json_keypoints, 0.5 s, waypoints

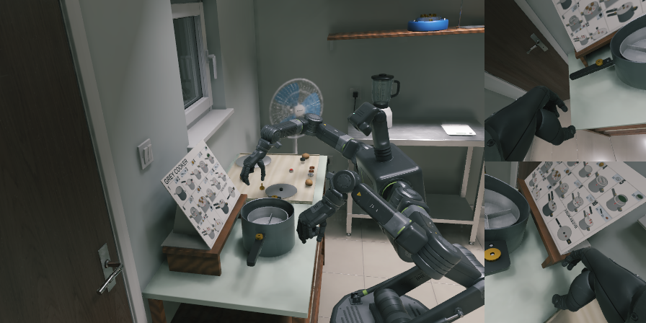R 574 -200 157, -2 6 -100, 92 40 0, 60, tips 15 9 124, 23 84 126, 6 84 125, -10 40 66, -21 40 60. L 419 363 203, 0 0 -100, -100 -9 0, 19, tips 15 -23 125, 15 -70 125, 6 -43 75, -10 -40 66, -22 -39 60. Base. Camera 604 1409 911, 1 -93 -38, -100 2 -7
{"right": {"points": [576.3, -206.4, 276.4, 537.1, -215.6, 156.4, 610.8, -183.7, 156.8], "thumb": [14.9, 9.1, 124.3], "index": [23.4, 84.4, 125.7], "middle": [6.4, 84.4, 125.3], "ring": [-9.6, 40.1, 65.9], "little": [-21.4, 39.5, 59.5]}, "left": {"points": [418.5, 363.6, 322.6, 399.6, 361.6, 202.5, 438.1, 365.2, 202.6], "thumb": [15.0, -23.0, 124.6], "index": [15.0, -70.2, 125.3], "middle": [5.9, -43.2, 74.6], "ring": [-10.0, -40.3, 66.0], "little": [-21.6, -39.0, 59.7]}, "base": [0.0, 0.0, 0.000]}

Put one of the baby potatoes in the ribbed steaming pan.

{"right": {"points": [609.3, -408.9, 246.9, 567.8, -400.4, 127.8, 646.1, -387.1, 128.0], "thumb": [15.0, 9.6, 124.1], "index": [23.4, 84.6, 125.7], "middle": [6.4, 83.9, 125.2], "ring": [-9.7, 40.1, 66.0], "little": [-21.4, 39.5, 59.9]}, "left": {"points": [418.3, 363.2, 323.1, 399.4, 361.3, 203.0, 438.1, 364.8, 203.1], "thumb": [15.2, -22.9, 124.8], "index": [15.1, -70.2, 126.0], "middle": [5.8, -43.3, 74.7], "ring": [-10.3, -40.3, 66.7], "little": [-21.3, -39.7, 59.3]}, "base": [-0.1, 0.0, 0.000]}
